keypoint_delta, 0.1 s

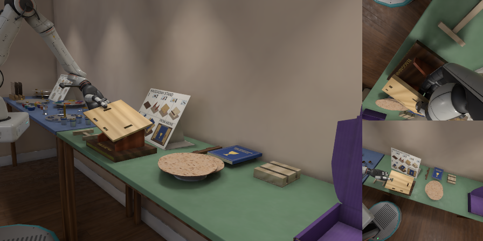R -370 220 1332, 72 0 -69, 17 97 18, 5, tips 22 64 174, 33 90 177, 9 90 176, -15 60 80, -31 60 72. Base. Camera 419, 1 20 98, 100 -4 0

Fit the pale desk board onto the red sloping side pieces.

R502509502502503502500492500t504532483i498487496m499489496r500500500l501500500 B500500500
